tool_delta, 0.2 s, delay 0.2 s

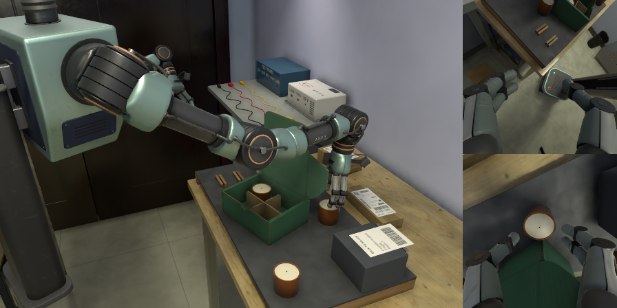R 270 634 923, -12 99 0, 3 0 -100, 67, tips 0 -42 145, 12 42 146, -12 42 147. L -194 536 1356, 37 79 -49, -46 -30 -84, 72, tips 0 45 145, 12 -44 146, -12 -44 147. Base. Camera 772, -1 47 88, 100 3 0

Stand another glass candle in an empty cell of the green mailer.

R505500528501501500492t500506500i500495500m500495500 L500500500500500500501t500500500i500500500m500500500 B500500500
